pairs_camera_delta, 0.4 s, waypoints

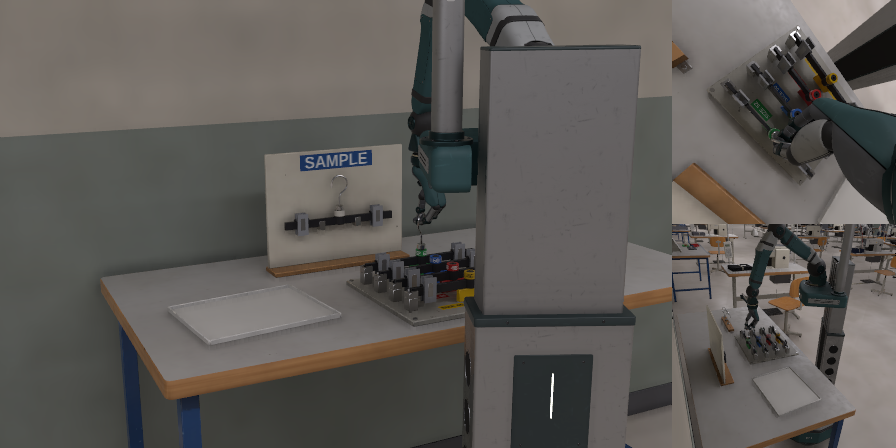R 203 -14 1967, -30 66 69, 42 74 -53, 0, tips 15 44 123, 20 52 124, 4 47 124. Base. Camera 593, -1 -97 -23

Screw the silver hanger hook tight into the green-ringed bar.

position x=+0 y=+0 z=+0 rotation rx=-0.1 ry=-2.8 rz=-0.7 thumb thumb_x=+2 thumb_y=+2 thumb_z=-1 index index_x=+1 index_y=-1 index_z=-1 middle middle_x=+1 middle_y=+3 middle_z=+0 | base forward=+0 left=+0 turn_left=+0.0
